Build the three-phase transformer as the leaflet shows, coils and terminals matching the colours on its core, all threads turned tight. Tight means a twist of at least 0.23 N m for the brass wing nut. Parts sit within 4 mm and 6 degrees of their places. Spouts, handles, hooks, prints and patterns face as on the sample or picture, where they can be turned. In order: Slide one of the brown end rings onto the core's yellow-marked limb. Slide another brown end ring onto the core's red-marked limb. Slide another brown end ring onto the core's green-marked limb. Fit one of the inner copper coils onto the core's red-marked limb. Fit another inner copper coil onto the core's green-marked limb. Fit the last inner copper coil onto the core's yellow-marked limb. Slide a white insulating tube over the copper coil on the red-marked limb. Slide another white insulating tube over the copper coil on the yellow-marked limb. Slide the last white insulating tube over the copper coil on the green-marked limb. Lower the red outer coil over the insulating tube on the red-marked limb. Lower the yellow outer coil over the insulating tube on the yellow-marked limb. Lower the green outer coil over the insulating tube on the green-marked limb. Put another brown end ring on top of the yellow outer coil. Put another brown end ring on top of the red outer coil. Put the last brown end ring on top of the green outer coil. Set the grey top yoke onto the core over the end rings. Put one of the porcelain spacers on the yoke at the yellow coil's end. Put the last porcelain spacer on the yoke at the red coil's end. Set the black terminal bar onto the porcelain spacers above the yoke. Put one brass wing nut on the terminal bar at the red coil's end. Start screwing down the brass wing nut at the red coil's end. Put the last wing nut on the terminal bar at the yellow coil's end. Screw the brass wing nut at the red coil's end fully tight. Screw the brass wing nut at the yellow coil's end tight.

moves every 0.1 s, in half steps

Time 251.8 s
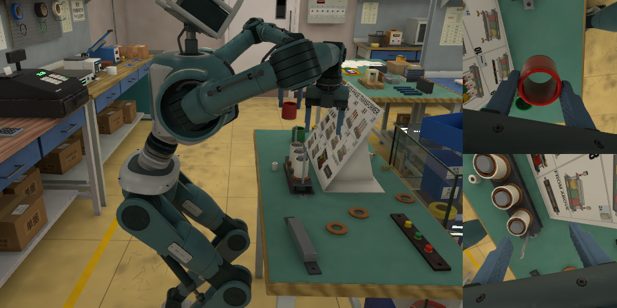C521 R564585508500600507598501478074e528527441 L550585580500600501407500537052e524527652

R575514425505526497500 L520472396500484500500e555460408
R580518431507524495500 L520474396500484500500e546464406
R585522438510520495500 L520474399498484499500e538470406
R590526450514516493500 L520478399498484499500e534476405
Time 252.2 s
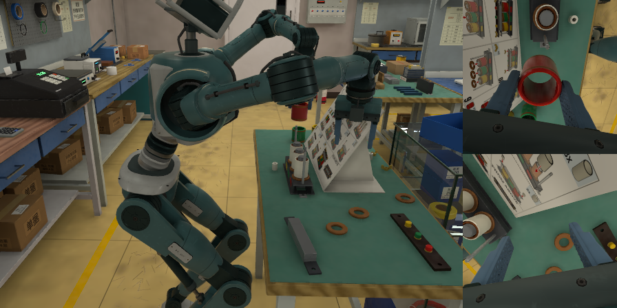C521 R582589494505599514592501462074e526533435 L555579557500600501403500524052e535519631

R593534461516514493500 L519484398500486500500e529482401
R596542477515512492500 L520488396500486500500e523488399
R597546488512510492500 L520490396498484499500e518494399
R596546495509510492500 L522494400498484499500e512502403
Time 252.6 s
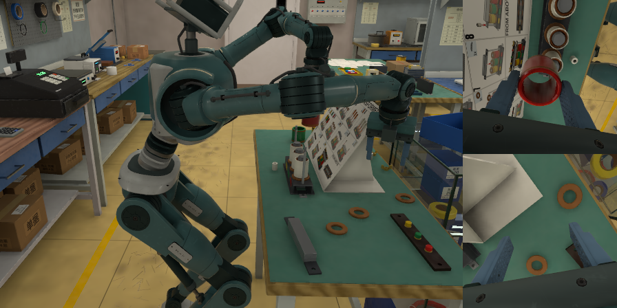C521 R603598489511597523589501454074e531540437 L560576534500600501401500513052e540516608

R591546501505512494500 L521498405498486499500e508508404
R577540505501510498500 L516500419500488500500e502510418
R562530508498508499500 L512498437500490500500e499508433
R542520507498506499500 L509498458498494499500e498506456
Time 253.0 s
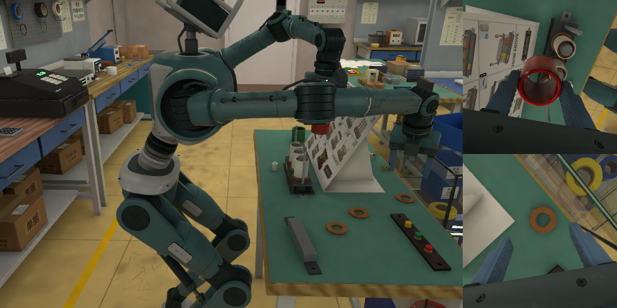C521 R619606489514596523585501448074e541547449 L563576518500600501400500504052e541518589

R523512507498504499500 L507498477498496499500
R510506506 L503498490
hold
R502500501500500500500
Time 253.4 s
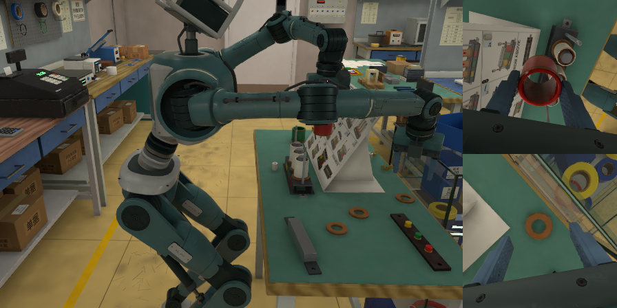C521 R621607490514596523585500447074e543549452 L564576516501600501400501503052e541519586

hold
R499498502
hold
hold
